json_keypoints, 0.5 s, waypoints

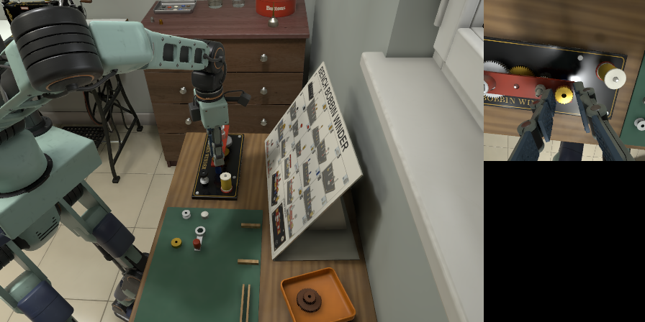R 345 329 879, 0 0 -100, 71 -70 0, 29. Base. Camera 766 -279 1512, -37 65 -67, 89 46 -4
{"arm": {"points": [344.6, 328.9, 998.7, 327.2, 346.4, 878.8, 362.1, 312.3, 878.7]}, "base": [0.0, 0.0, 0.000]}

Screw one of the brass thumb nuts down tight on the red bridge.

{"arm": {"points": [343.6, 329.7, 998.2, 332.9, 345.5, 878.3, 354.6, 314.6, 878.2]}, "base": [-0.2, 0.0, 0.000]}
